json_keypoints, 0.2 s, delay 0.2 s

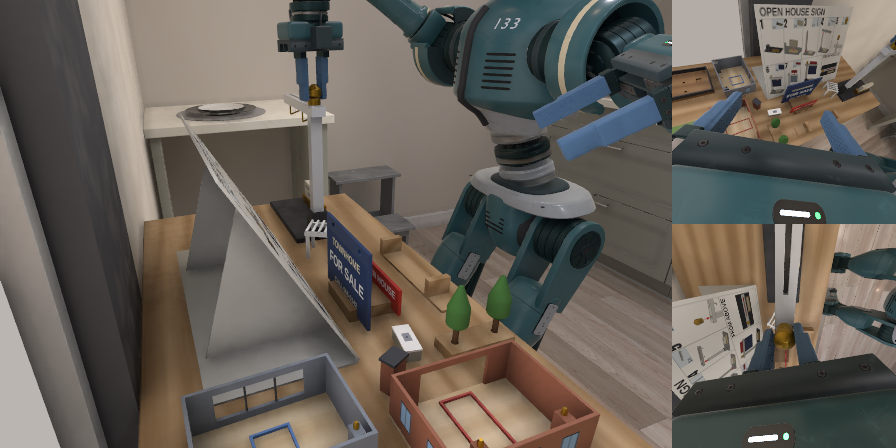R 454 -48 286, -1 2 -100, -97 -24 0, 27. L 356 431 302, 69 -48 -54, -55 -84 3, 110. Base. Camera 722 765 394, -33 -86 -40, -93 36 -1
{"right": {"points": [455.1, -49.9, 406.0, 477.0, -42.2, 285.9, 431.1, -53.3, 286.1]}, "left": {"points": [272.9, 488.3, 367.2, 320.5, 376.9, 304.2, 391.6, 485.6, 299.9]}, "base": [0.0, 0.0, 0.000]}

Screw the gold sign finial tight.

{"right": {"points": [454.5, -50.5, 405.9, 463.7, -48.3, 285.8, 443.3, -47.9, 286.0]}, "left": {"points": [272.9, 488.1, 367.3, 320.4, 376.8, 304.3, 391.6, 485.5, 299.9]}, "base": [-0.1, 0.0, 0.000]}
